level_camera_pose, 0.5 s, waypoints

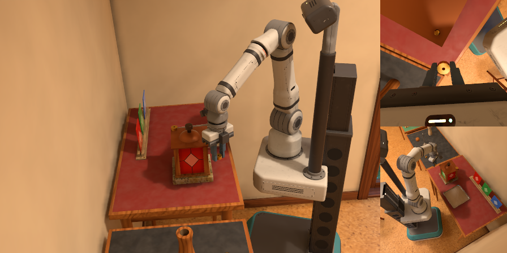R 49 846 1209, -1 100 0, 81 1 59, 26. Base. Camera 997, -3 51 86, 100 6 0
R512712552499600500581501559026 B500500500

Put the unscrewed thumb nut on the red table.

R515729547500600500592500461020 B499500500
